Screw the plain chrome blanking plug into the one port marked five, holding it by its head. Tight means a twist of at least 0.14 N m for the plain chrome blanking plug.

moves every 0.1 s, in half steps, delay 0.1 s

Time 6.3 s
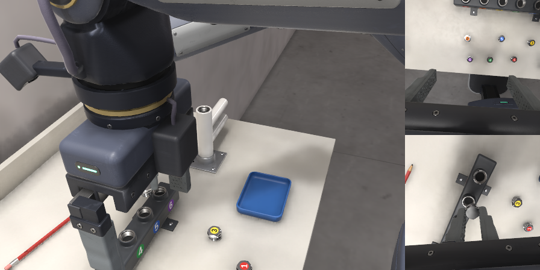C535 R471611369500600500599500513020e544537392 L485571312500600500539500592110e549503267

R497500497501498502500
hold
R503498500
R503500500
R503514500
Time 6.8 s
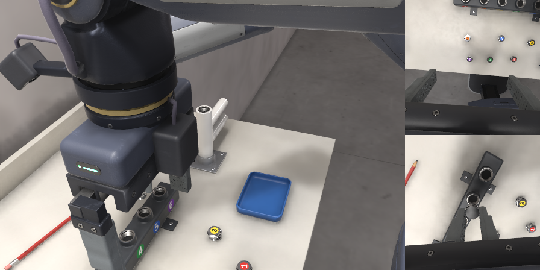C535 R470611369500600500599500513020e544538391 L486570312500600500539500592110e549503267

R504528502
R505534503
R503532503
R503524503
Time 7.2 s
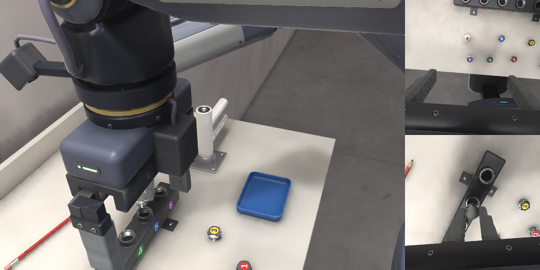C535 R470618369500600500599500514020e543540392 L485571312500600500539500592110e549503267

R503514500
R503508500
R503506500
R503504500
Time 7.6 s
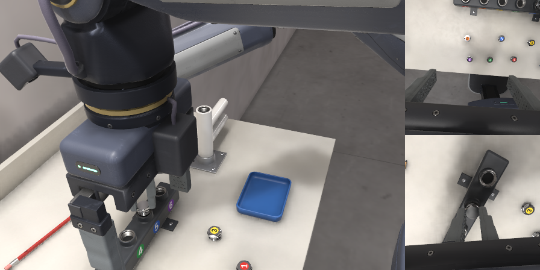C535 R470621369500600500599500513020e542541392 L485571312500600500539500592110e549503267

R503502500
hold
R503500500499500498500
hold
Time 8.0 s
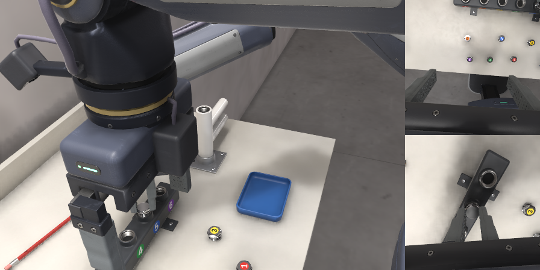C535 R470621369500600500599500513020e542541392 L486570312500600500539500592110e549503267

hold
R503500500500504500500
R503500500500522500500
R503500500500546500500
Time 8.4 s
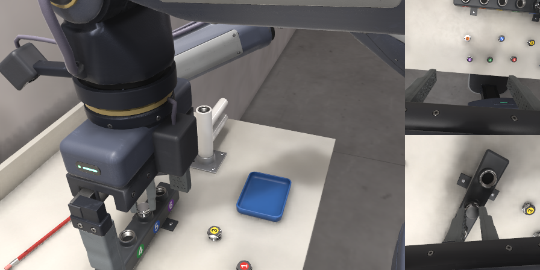C535 R470621369500600500600500506020e542541391 L485571312500600500539500592110e549503267

R503500500500568500500
R503500500500584500500
R503500500500592500500
R503500500500592500500
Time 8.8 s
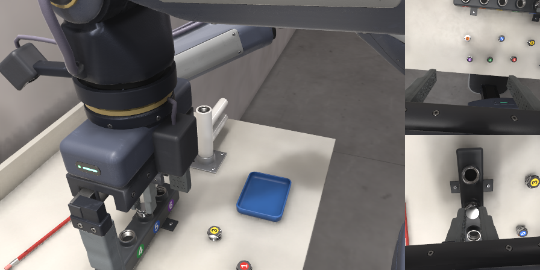C535 R470622369500600500586500449020e543539388 L485571312500600500539500592110e549503267

R503500500500592500500
R503500500500592500500
R503500500500594500500
R503500500500594500500
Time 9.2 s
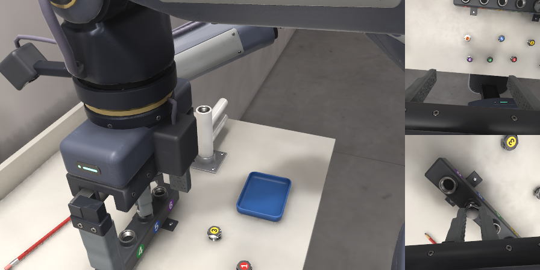C535 R470622369500600500531500405020e543537384 L485571312500600500539500592110e549503267

R503500500500592500500
R503500500500592500500
R503500500500594500500
R503500500500592500500
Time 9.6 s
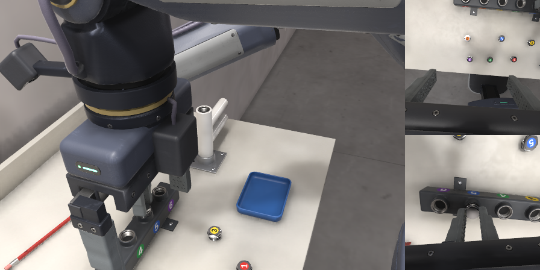C535 R470622369500600500462500407020e543536380 L485571312500600500539500592110e549503267

R503500500500594500500
R503502500500594500500
R503500500500594500500
R503500500500590500500
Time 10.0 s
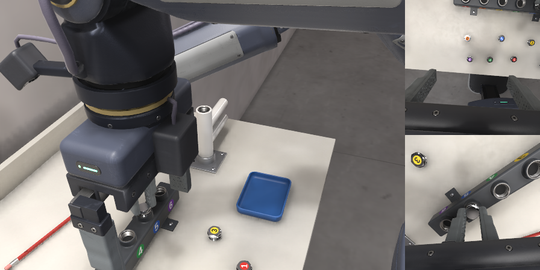C535 R470622369500600500411500454020e544535375 L486570312500600500539500592110e549503267

R503500500500594500500
R503500500500592500500
R503500500500594500500
R503500500500592500500
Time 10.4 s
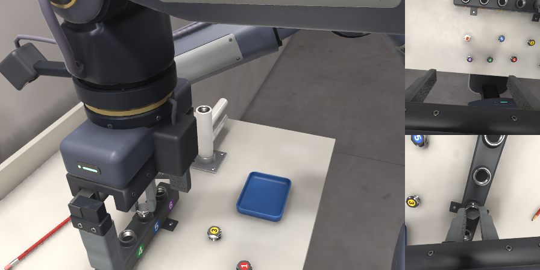C535 R470622369500600500403500523020e544535370 L485571312500600500539500592110e549503267

R502500499500588500500
R502500499500572500500
R502500499501548502500
R502500499501524502500
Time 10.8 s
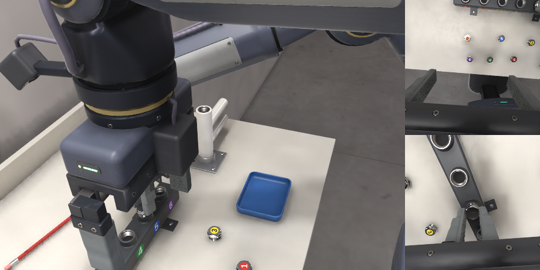C535 R470622369500600501429500570020e544536367 L486570312500600500539500592110e549503267

hold
R503500500498500501500
hold
hold
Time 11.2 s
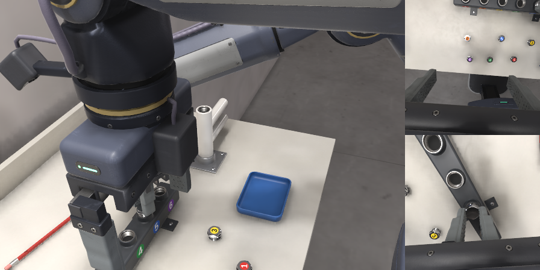C535 R470622369500600500431500572020e544535366 L485571312500600500539500592110e549503267

R502500499500500500512
hold
hold
hold
R503498503500490500500
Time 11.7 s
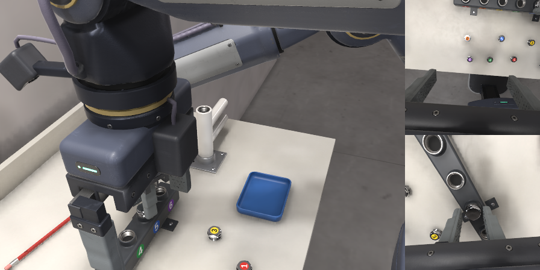C535 R470622369500600500431500573032e544536366 L485571312500600500539500592110e549503267

R503496503500470500500
R501496502500446500500
R503498500500420500500
R503500500500400500500
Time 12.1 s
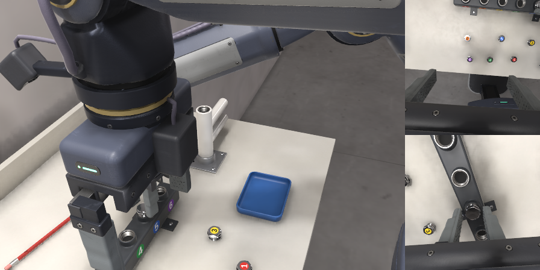C535 R470622369500600501413500549032e544535369 L485570312500600500539500592110e549503267

R503500500500394500500
R503498503500394500500
R501498502500396500500
R503498500500396500500
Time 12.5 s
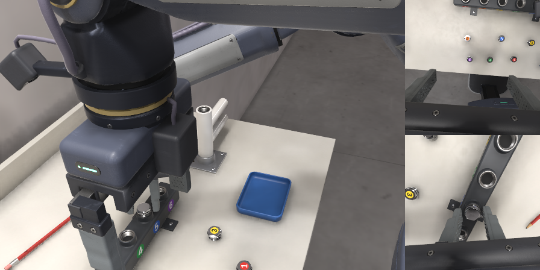C535 R470622369500600501404500472032e544535374 L485571312500600500539500592110e549503267

R503498500500392500500
R503500500500394500500
R503500500500396500500
R503498500500396500500
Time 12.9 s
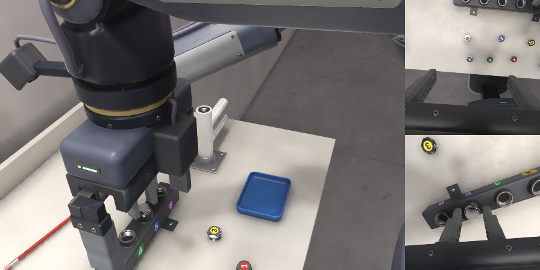C535 R470622369500600500455500411032e543536380 L485570312500600500539500592110e549503267

R503498500500396500500
R501500502500392500500
R503500503500394500500
R503498500500394500500
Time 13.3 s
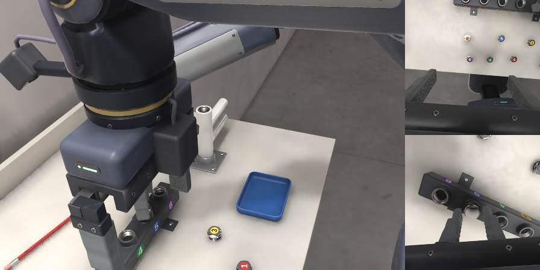C535 R470622369500600500533500406032e543537385 L485570312500600500539500592110e549503267

R503498500500396500500
R503498500500394500500
R503500500500396500500
R503500500500394500500
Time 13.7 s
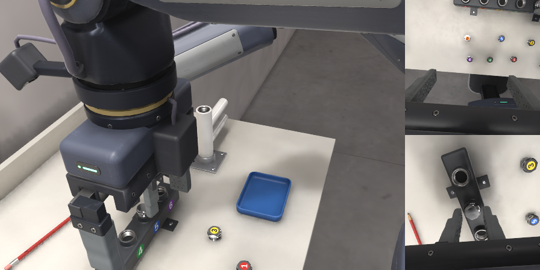C535 R470622369500600499591500458032e542540389 L485570312500600500539500592110e549503267

R503500500501394502500
R503498500501394502500
R503498500500396500500
R501498502500394500500
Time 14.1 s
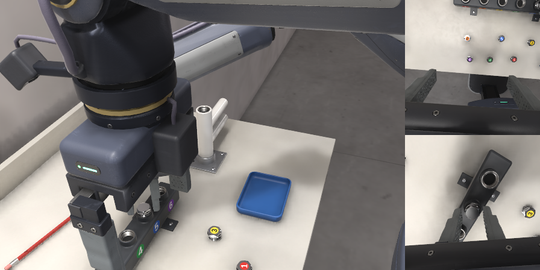C535 R470622369500600500593500537032e542542393 L486570312500600500539500592110e549503267

R501498502500396500500
R503500500500404500500
R503500500500422500500
R503498503500450500500
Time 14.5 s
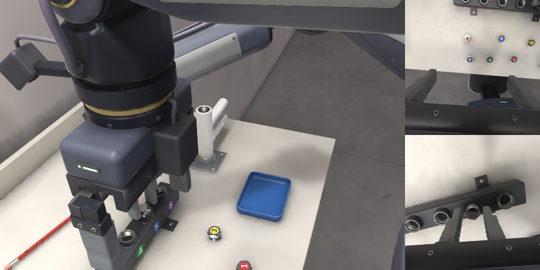C535 R470622369501600500543500590032e541544396 L485570312500600500539500592110e549503267

R503498500500476500500
hold
hold
R503498500498502501468
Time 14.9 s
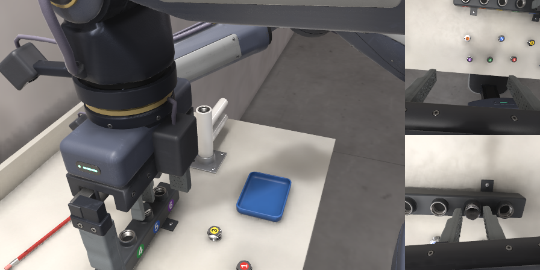C535 R470622369501600500527499596032e541545396 L485570312500600500539500592110e549503267

hold
hold
hold
hold
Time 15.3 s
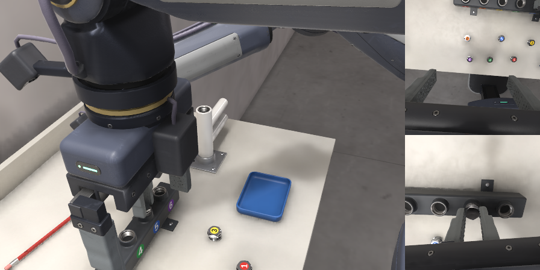C535 R470622369500600500528500596020e542544396 L485570312500600500539500592110e549503267

hold
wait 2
R501498502500522500500
R501500502500548500500
R501500502500576500500
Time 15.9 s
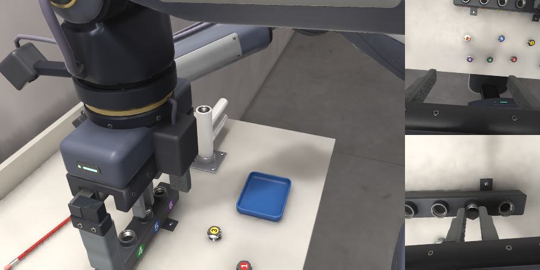C535 R470622369500600500545500589020e542544396 L486570312500600500539500592110e549503267

R501500502500594500500
R501500502500602500500
R501500502500604500500
R501500502500604500500
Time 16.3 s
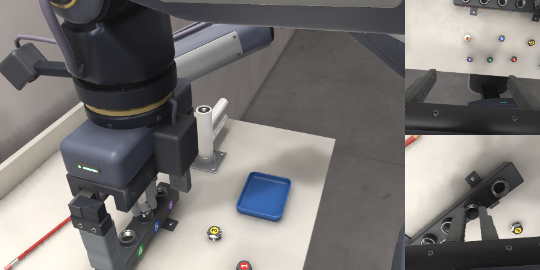C535 R470622369500600499594500534020e542541392 L486571312500600500539500592110e549503267

R501500502500606500500e500494487
R503500500500604500500
R503498500500606500500
R503498500500604500500
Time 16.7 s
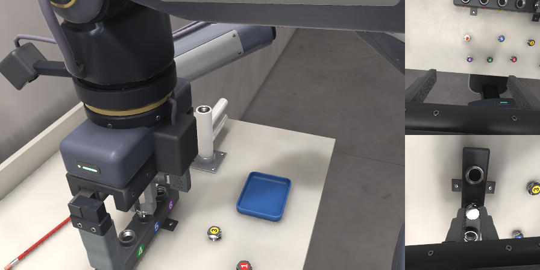C535 R470622369500600500590500456020e543539389 L485571312500600500539500592110e549502267

R503498500500604500500
R503498500500606500500
R503498500500606500500
R503498500500606500500
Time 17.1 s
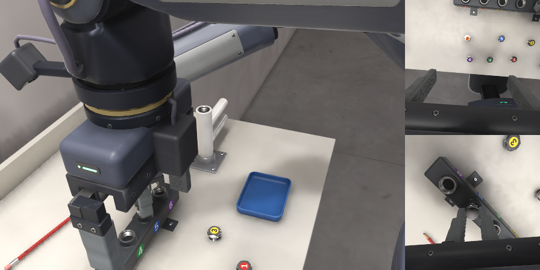C535 R470622369500600500530500405020e543537384 L485571312500600500539500592110e549502267

R503498500500604500500
R503498500500606500500
R503498500498604501500
R503498500498606501500
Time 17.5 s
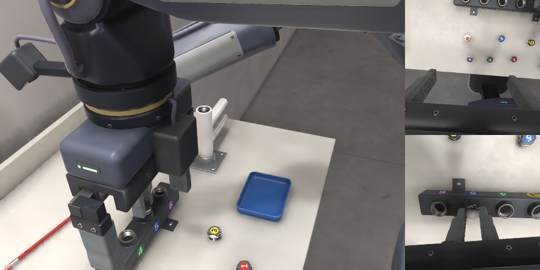C535 R470622369500600500452500412020e543536379 L485571312500600500539500592110e549502267

R503498500500606500500
R503498500500606500500
R503498500498606501500
R503498500498606501500
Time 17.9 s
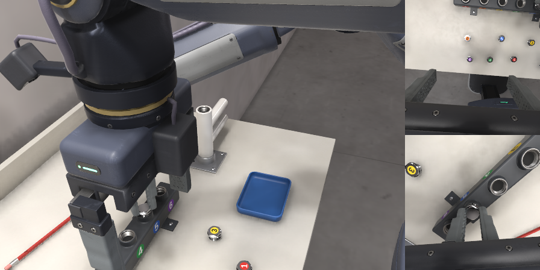C535 R470623369500600500404500473020e544535373 L485570312500600500539500592110e549502267

R503498500500606500500
R502498499500608500500
R502498499500602500500
R502498499500584500500
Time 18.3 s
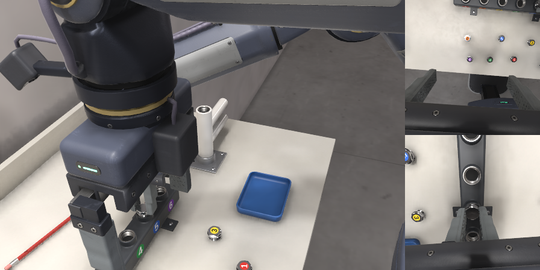C535 R470623369501600500413500550020e544536368 L486570312500600500539500592110e549502267

R502498499500560500512
R502498499498532501500
hold
hold
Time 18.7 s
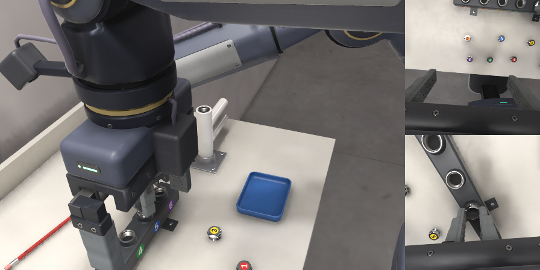C535 R470623369500600500431500573021e544536366 L485570312500600500539500592110e549502267

hold
hold
hold
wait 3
R505498503
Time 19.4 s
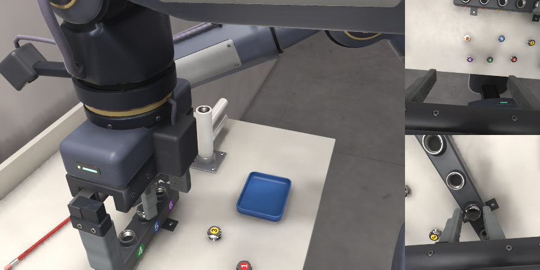C535 R470623369500600500431500572032e544536366 L485571312500600500539500592110e549502267

hold
hold
hold
R501500502500478500500
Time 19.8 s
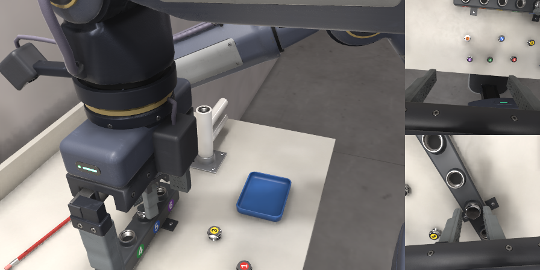C535 R471623369500600500431500572032e544535366 L485571312500600500539500592110e549502267

R501500502500452500500
R503498500500426500500
R503498500501406502500
R503498500501394502500
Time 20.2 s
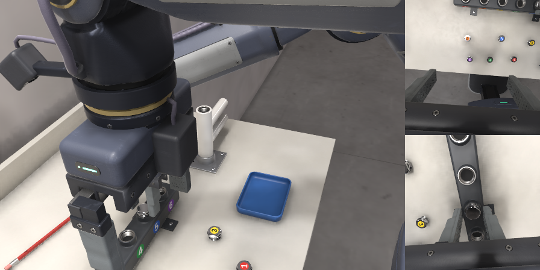C535 R470623369500600500404500526032e544535370 L485571312500600500539500592110e549502267

R503498503500396500500
R501498502500394500500
R503498500500394500500
R503498500500394500500
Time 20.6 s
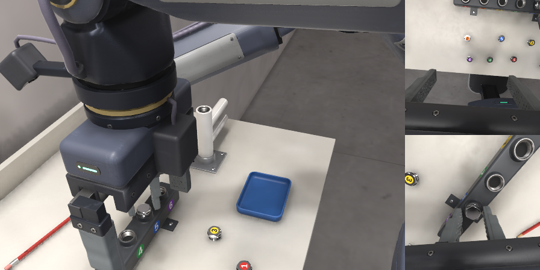C535 R470623369500600500414500449032e544535375 L485571312500600500539500592110e549502267

R503498500500396500500
R503498500500396500500
R503500500500394500500
R503500500500396500500
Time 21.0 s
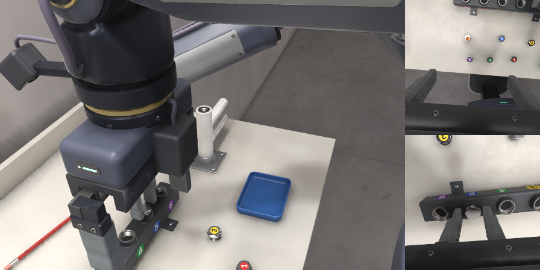C535 R470623369500600500477500403032e543536381 L485571312500600500539500592110e549502267

R501498502500396500500
R501498502500392500500
R503498500500394500500
R503500500501394502500
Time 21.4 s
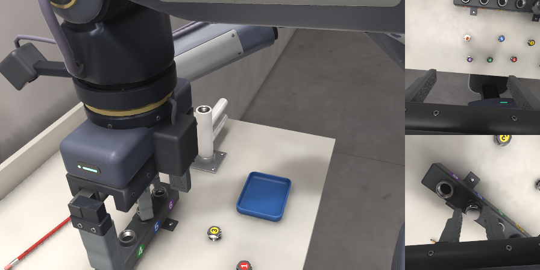C535 R470623369500600500554499416032e543538386 L485571312500600500539500592110e549502267

R503500500501396502500
R503498500500396500500
R503498500500394500500
R504498502500394500500
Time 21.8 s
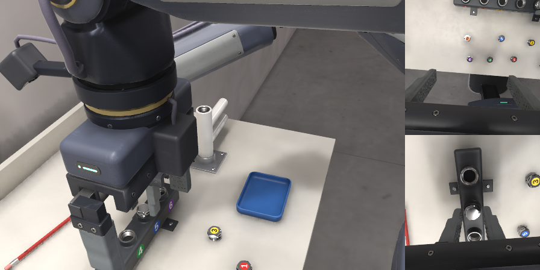C535 R470623369500600500598500481032e542540390 L485571312500600500539500592110e549502267

R503498500500394500500
R501500502500394500500
R503500500500396500500
R503498500500396500500
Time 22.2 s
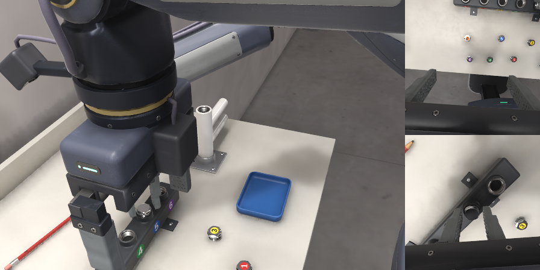C535 R470623369501600500582500557032e542542394 L485571312500600500539500592110e549502267

R503498500500396500500
R503498500500416500500
R503498500498440501500
R503498500498468501500
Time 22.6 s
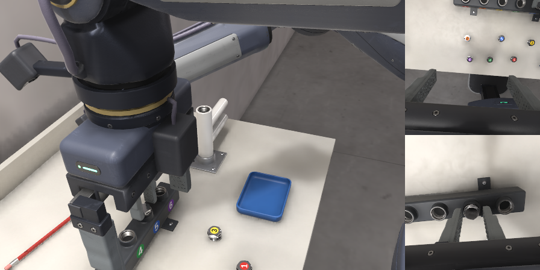C535 R471623369501600500532500595032e541544396 L485571312500600500539500592110e549502267

hold
hold
R501500502501500502468
hold
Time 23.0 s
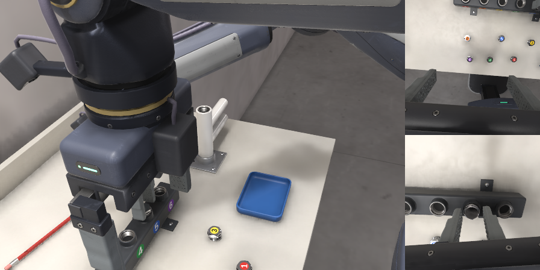C535 R471623369500600500528500596032e542544397 L485570312500600500539500592110e549502267

R503498500
hold
hold
hold
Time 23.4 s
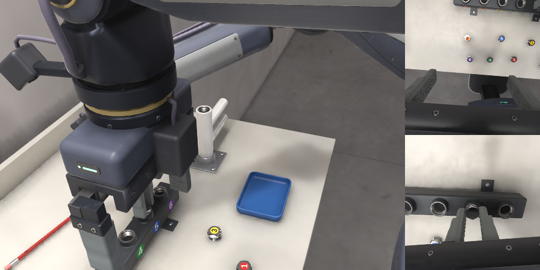C535 R470623369500600500528500596020e542544396 L485571312500600500539500592110e549502267

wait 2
R503498503500524500500e497508503
R503500503500550500500
R503500503500574500500
R503500503500596500500
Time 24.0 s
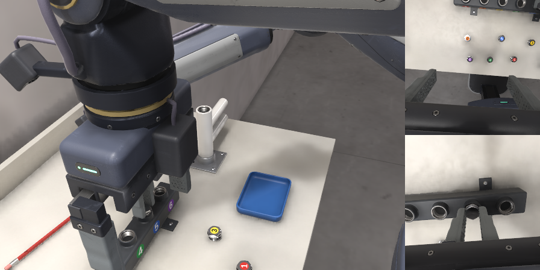C535 R470623369500600500550500586020e542544396 L485571312500600500539500592110e549503267

R503500503500606500500
R503500503500606500500
R503500503500606500500
R504500505500608500500
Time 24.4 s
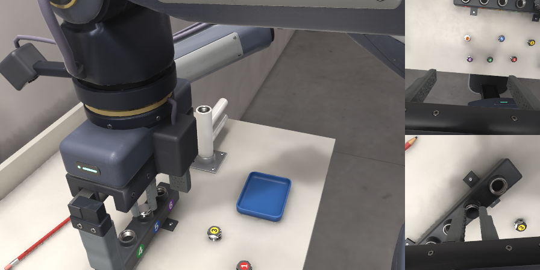C535 R470623369500600500597500525020e542541392 L485571312500600500539500592110e549503267

R504500505500606500500
R504500505500606500500
R504500505500610500500
R505498503500608500500
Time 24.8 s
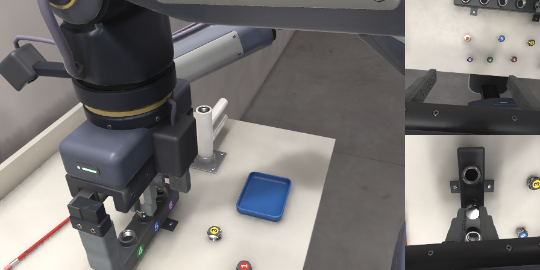C535 R470623369500600500585500448020e543539388 L485571312500600500539500592110e549503267

R505498503500606500500
R505498503499608498500
R505498503499608498500
R505498503500606500500
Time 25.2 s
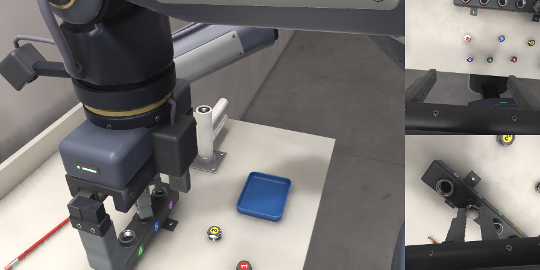C535 R470623369499600500522500402020e543537383 L485571312500600500539500592110e549503267

R505498503500608500500
R507498502499608498500
R506498500499606498500
R506498500499606498500
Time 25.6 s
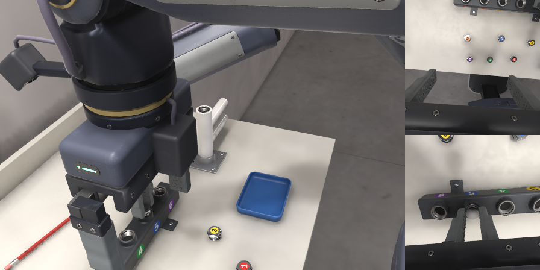C535 R470623369499600500445500417020e544536378 L485571312500600500539500592110e549503267

R506498500500608500500
R506498500500606500500
R506498500499606498500
R506498500499606498500
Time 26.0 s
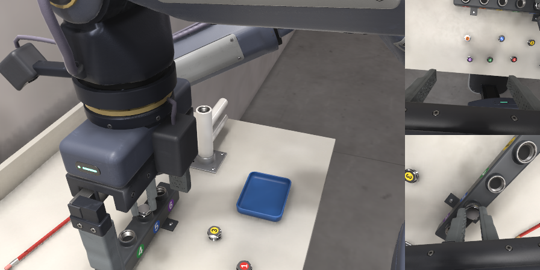C535 R470623369500600500402500482020e544535372 L485571312500600500539500592110e549503267

R504498502500608500500
R503498500500604500500
R503498500500584500500
R503498500500560500512
